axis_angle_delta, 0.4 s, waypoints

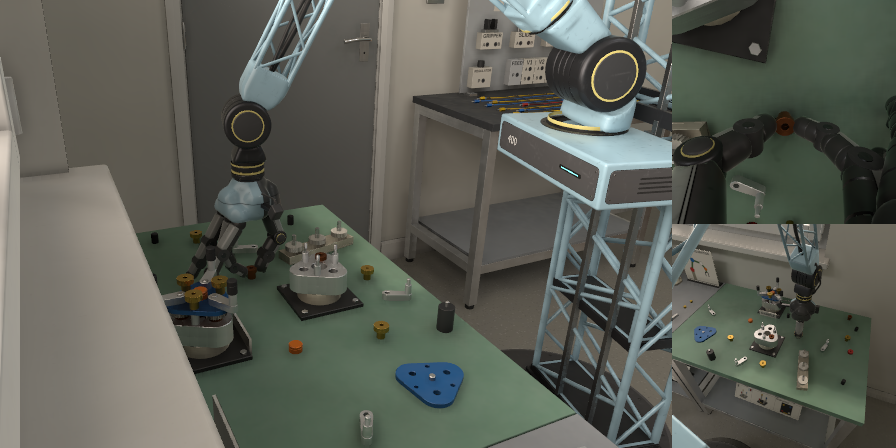R 711 -13 34, 0 0 -100, 93 38 0, 16, tips 0 -20 175, 30 105 172, 0 19 177, -30 107 171. Base. Camera 792 1020 562, -21 -89 -40, -98 22 2

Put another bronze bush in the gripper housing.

position: -2.3 2.7 5.6; rotation: 0.07 -0.18 -0.98 2.8; gripper: 0.1; thumb: 0.0 1.7 -0.7; index: 0.0 -0.6 0.3; middle: 0.0 -2.6 -1.2; ring: 0.0 0.1 -0.1
base: 0.0 0.0 0.0
